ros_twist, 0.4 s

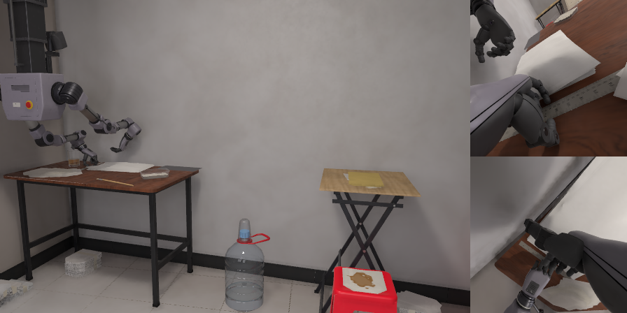R 621 -62 893, -14 98 -10, 2 -10 -99, 0, tips 95 69 70, 22 61 126, 5 61 125, -12 61 121, -31 62 109. L 539 73 747, -4 -2 -100, -27 96 -1, 17, tips 16 -24 108, 23 -69 109, 5 -43 75, -11 -40 66, -27 -38 60. Base. Camera -1742 -1739 1279, 94 30 -17, 30 -95 0

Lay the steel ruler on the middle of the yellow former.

right_twist: {linear: {x: 0.000, y: 0.000, z: 0.000}, angular: {x: 0.00, y: 0.00, z: 0.00}}
right_gripper: {position: 0.000}
right_thumb: {thumb_x: 0.000, thumb_y: 0.000, thumb_z: 0.000}
right_index: {index_x: 0.000, index_y: 0.000, index_z: 0.000}
right_middle: {middle_x: 0.000, middle_y: 0.000, middle_z: 0.000}
right_ring: {ring_x: 0.000, ring_y: 0.000, ring_z: 0.000}
right_little: {little_x: 0.000, little_y: 0.000, little_z: 0.000}
left_twist: {linear: {x: 0.000, y: 0.000, z: 0.000}, angular: {x: 0.06, y: 0.01, z: 0.00}}
left_gripper: {position: 0.017}
left_thumb: {thumb_x: 0.000, thumb_y: -0.003, thumb_z: 0.000}
left_index: {index_x: 0.000, index_y: 0.002, index_z: 0.000}
left_middle: {middle_x: 0.000, middle_y: 0.000, middle_z: 0.000}
left_ring: {ring_x: 0.000, ring_y: 0.000, ring_z: 0.000}
left_little: {little_x: 0.000, little_y: 0.000, little_z: 0.000}
cmd_vel: {linear: {x: 0.000, y: 0.000}, angular: {z: 0.000}}
